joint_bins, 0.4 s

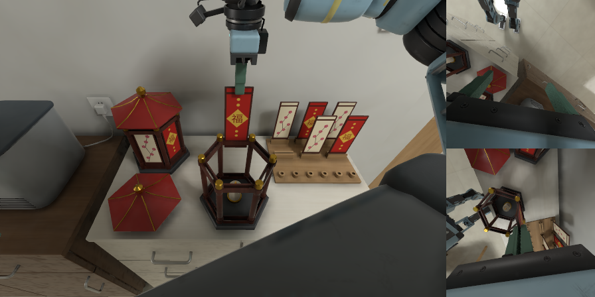R joints 127 41 -97 93 -70 99 -14, 468 -222 360, 0 -1 -100, 92 -39 1, 4. L joints 124 56 -75 132 -57 105 -97, 269 226 371, 0 0 -100, 0 100 0, 110. Torso joints 503. Base. Head -23 46. Camera 107 -31 579, 64 -27 -72, -39 -92 0

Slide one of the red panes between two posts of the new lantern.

107 134 114 146 110 100 132 0 128 128 128 128 128 128 128 255 128 128 128 128 128 128
